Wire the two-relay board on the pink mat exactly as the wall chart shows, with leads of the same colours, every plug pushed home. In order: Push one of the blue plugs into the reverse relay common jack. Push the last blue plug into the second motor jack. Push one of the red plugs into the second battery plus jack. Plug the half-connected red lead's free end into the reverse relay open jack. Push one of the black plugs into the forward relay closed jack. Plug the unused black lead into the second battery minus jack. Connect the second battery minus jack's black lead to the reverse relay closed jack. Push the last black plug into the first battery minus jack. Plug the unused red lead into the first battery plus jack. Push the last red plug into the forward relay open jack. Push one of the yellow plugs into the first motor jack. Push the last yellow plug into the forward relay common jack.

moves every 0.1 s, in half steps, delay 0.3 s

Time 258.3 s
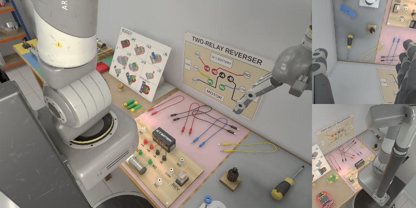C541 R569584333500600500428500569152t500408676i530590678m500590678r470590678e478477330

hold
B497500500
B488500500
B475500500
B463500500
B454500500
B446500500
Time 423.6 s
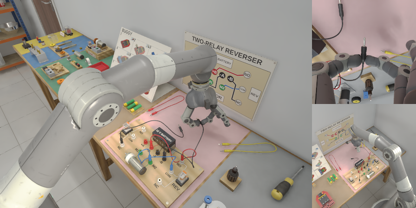C541 R537650391511599489592494539004t500484657i530595676m500512659r470599675e463561328

R470498507493418496500e483474467
R473498506494420494500e480472464
R470500507494420492500
R470500507496418492500
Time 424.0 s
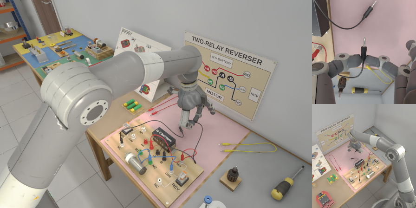C541 R531650393520598493550496586004t500484657i530595676m500512659r470599675e459556323

R471500506498418493500
R474504504499420491500
R471510506500422492500
R469524505502428492500
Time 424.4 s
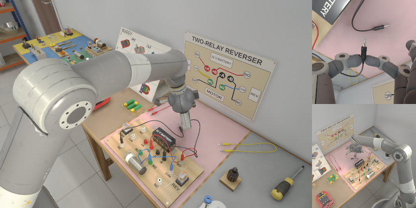C541 R525650395527596505489498599004t500484657i530595676m500512659r470599675e455549314

R471536499502438494500
R474540496501460496500
R480538491503482499500e510504482
R484528491502492501500
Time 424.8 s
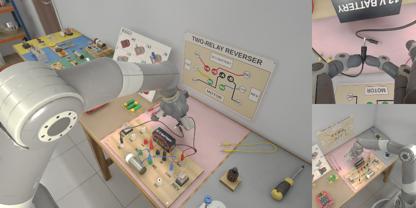C541 R518656396526594521436500577004t500484657i530595676m500512659r470599675e454547306

R492516491
R497508497
hold
R501500498
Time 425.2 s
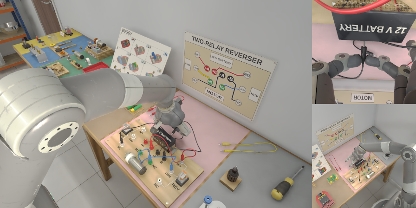C541 R515661395525594524431500573004t500484657i530595676m500512659r470599675e455547303

hold
hold
hold
hold
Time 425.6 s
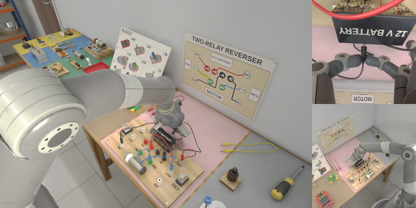C541 R515661394525594524432500573004t500484657i530595676m500512659r470599675e455547303

R500502500
hold
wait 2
R498496499
R497490497
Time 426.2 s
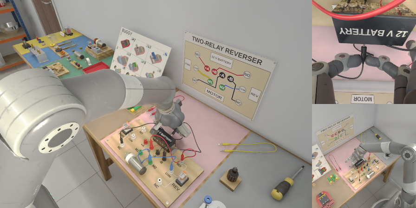C541 R515661394525594524432500573004t500484657i530595676m500512659r470599675e456548303

R494482494
R490478493497500501500
R488476490497500503500
R489478488494500506500
R486478485491500508500
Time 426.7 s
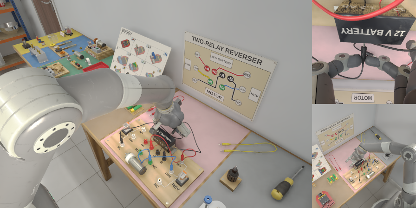C541 R514659393525594523432500573004t500484657i530595676m500512659r470599675e453546302

R483482486490500512500
R483486486490500512500
R486488485491500510500
R487490488491500508500
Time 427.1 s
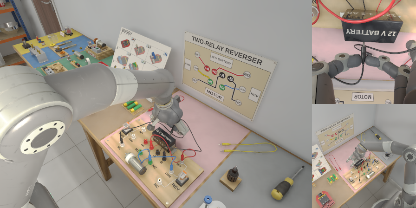C541 R511654391520596519432500573004t500484657i530595676m500512659r470599675e451545301

R492494493494500506500
R497500497
hold
hold
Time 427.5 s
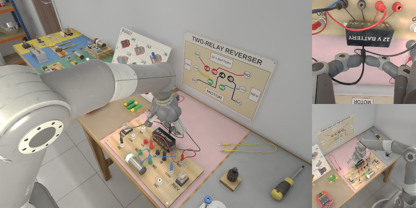C541 R508651388514598513432500573004t500484657i530595676m500512659r470599675e452545301

hold
R502494501t500505498i500501500m500491496
R501488503t500509496i500503499m500485492r500501499
R503474503t500510495i500501499m500483490r500500499
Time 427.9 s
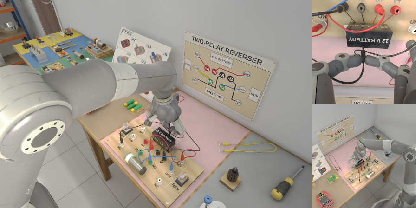C541 R507652387513598512432500573004t500484657i530595676m500512659r470599675e452545301

R504462501t500511495i500499500m500483490r500499500
R498452487r500496501
R491448468500498500500
R487458441503494499500r500497501
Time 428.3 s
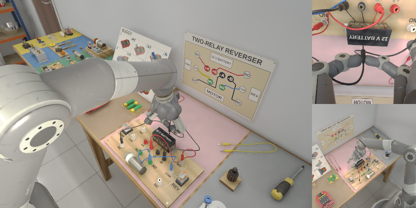C541 R508647388513598512432500573003t500484657i530596675m500511659r470599674e450544301

R482476423504492499500
R479492412504490501500
R476498409502490501500
R477500407503490499500
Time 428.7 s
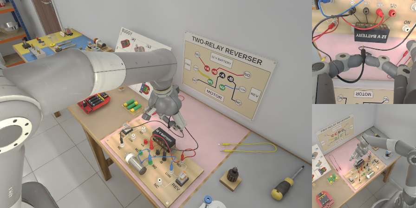C541 R506638379513598514429500571003t500485657i530596676m500511660r470595676e437538294

R476500404502490501500
R477504407502490501500
R481508414504490501500
R484524438
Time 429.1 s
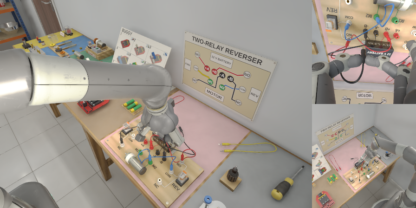C541 R501637358513598518424498565003t500485657i530595676m500511660r470595676e414532295

R491542462500496500500
R497558482
R497562495
R498550499
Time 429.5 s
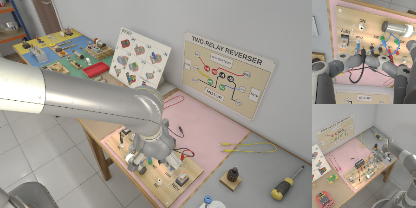C541 R497641342511597521421497561003t500485657i530595676m500511660r470595676e405532300

R500532500500500500500
R499516502
R499504502
hold
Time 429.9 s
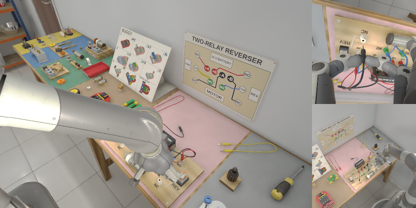C541 R497654341511597520420497560003t500485657i530595676m500511660r470595676e413532295

hold
Ri500506497m500482490r500505498
Ri500511494r500511494
Ri500511494r500511494
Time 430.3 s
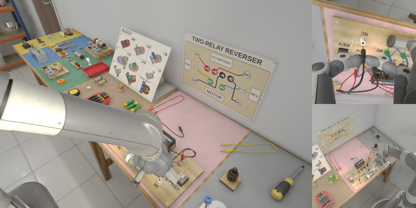C541 R496654341511597520420497560003t500485657i530595676m500511660r470595676e413532295

Ri500511494r500511494
Ri500511493r500511493
Ri500510493r500510493
Ri500510492r500510493
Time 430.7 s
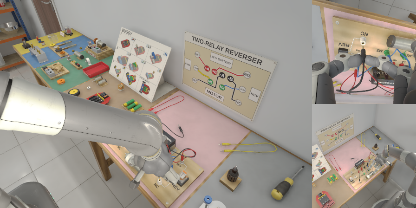C541 R496654341511597520420497560003t500485657i530606670m500511660r470605670e413532295

Ri500509493m500482489r500508494
hold
hold
R500506500504500499500
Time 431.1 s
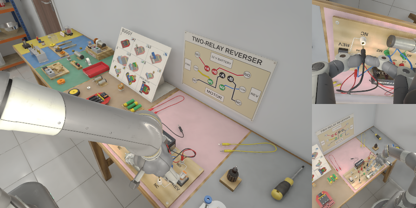C541 R496654341511597520420497560003t500485657i530619661m500511660r470618662e413532295

R501512498509500497500
R501516498510500495500
R499518497508502494500
R501520498
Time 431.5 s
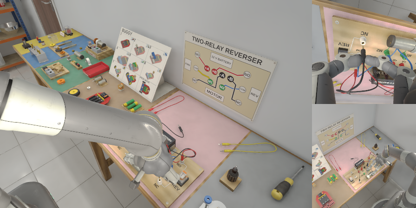C541 R496655341512597523420496560003t500485657i530623658m500511660r470621659e413532294

R500518500503500499500
R500512500
R500508500
R500506500
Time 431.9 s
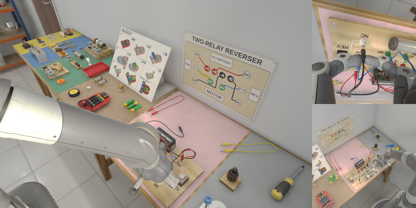C541 R497659341515595527420495560003t500485657i530623658m500511660r470621659e415532293

hold
hold
Rt500497501i500502499m500503500r500504497
Rt500495501m500508500
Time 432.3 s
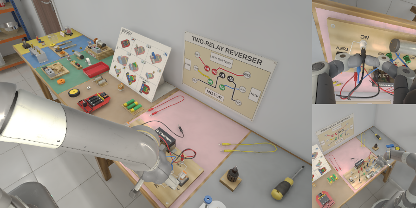C541 R497660341515595528420495560003t500485657i530623658m500511660r470621659e416532293

Rt500494501m500509500
hold
Rt500499500m500501500r500499501
hold
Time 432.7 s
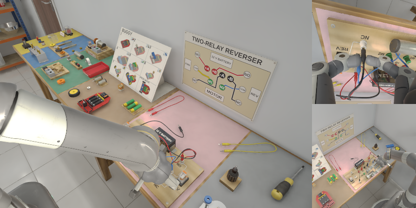C541 R497661341515595528420495560010t500482658i530625657m500516660r470625656e416532293

R500498500t500501500m500498500
R500496500497500501500
R500496500495500503500
R499494502490500505500
R499492502482498511500
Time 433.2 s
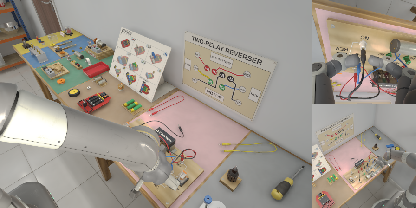C541 R497660341515595527420495560015t500480658i530625657m500518660r470625657e416532293

R501488503472498514500
R504486501467500517500
R502488501473500512500
R502494501482500509500
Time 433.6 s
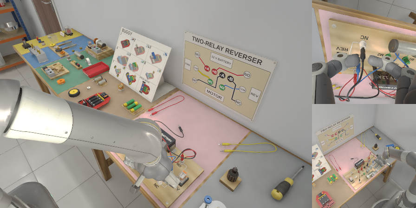C541 R496659341509598518420496559014t500480658i530625657m500518660r470625657e421533291

R500496500491500503500
hold
hold
hold
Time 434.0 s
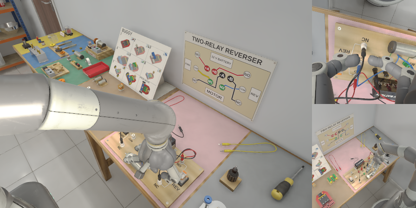C541 R496657341500600501420500560014t500480658i530625657m500518660r470625657e429535291

Rt500504500m500496500
R499500497
Rt500504500m500495500
R499500497t500504500m500495500
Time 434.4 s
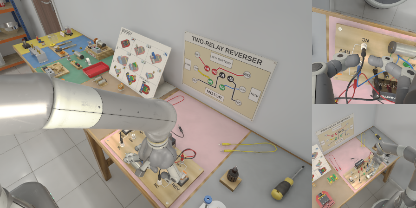C541 R496657341501600500420500560013t500481658i530625657m500517660r470625657e429535291

Rt500504500m500495500
Rt500504500m500495500
R499502502t500504500m500495500
R499506502t500504500m500499500
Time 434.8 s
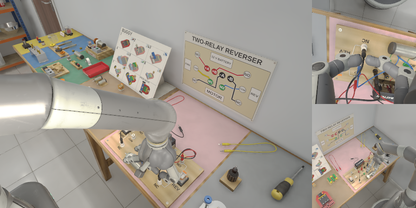C541 R496657340501600500420500560002t500486658i530625657m500511660r470625657e429535291

R500512500t500500499m500499499
R500520500t500502498i500499501m500494497r500498502
R500524500i500498502r500496503
R500524500499500502500i500497503r500495504
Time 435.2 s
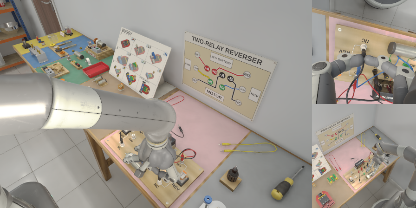C541 R496657341501600500420500560000t500488658i530625657m500511660r470625657e429535291

Rr500496503
R501510498t500503500i500498502m500494499r500498502
R501504498m500493498r500497502
R498500499
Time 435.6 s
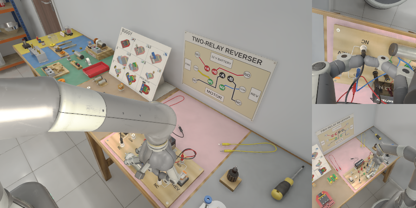C541 R496660341500600500420500560000t500487656i530622659m500509658r470620661e432536290

Rt500504499i500498501m500492497r500497502
R501502498t500503500m500495498r500499501
Ri500501499
Rm500495498r500501500
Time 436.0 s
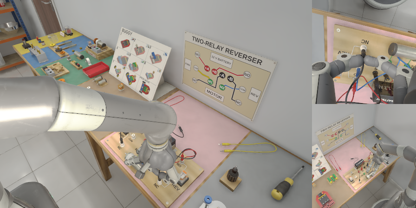C541 R496659341500600500420500560000t500487656i530620662m500509659r470617663e431535290

Rr500501499
R500502500
R500498500r500499500
R500496500i500502498r500499501
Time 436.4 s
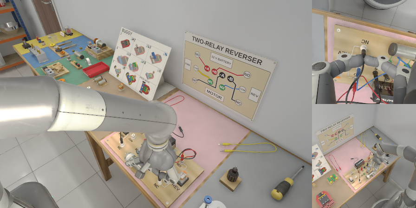C541 R496659341500600500420500560000t500487657i530617664m500509660r470617663e431535290

R500496500r500498502
Ri500501499r500497502
Rr500496503
Ri500501499r500495503
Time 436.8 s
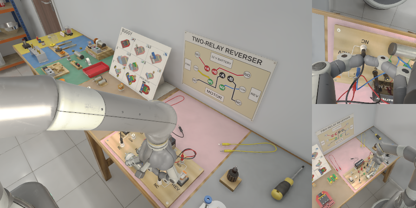C541 R496658341500600500420500560000t500487658i530615665m500509660r470616664e430535290

Ri500501499r500495504
Rt500502499i500503498r500495503
Rt500499499i500505496m500498498r500501499
Rt500494500i500509493m500505499r500510493
Rt500491500i500509492m500510500r500515489
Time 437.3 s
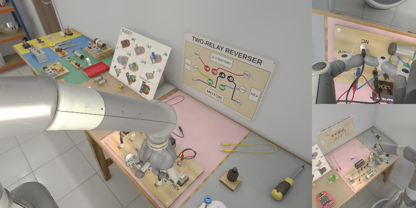C541 R496658341500600500420500560000t500487658i530612667m500509660r470610668e430535290

Rt500492500i500509493m500510500r500512491
Ri500505496
Rt500498500i500505496
hold
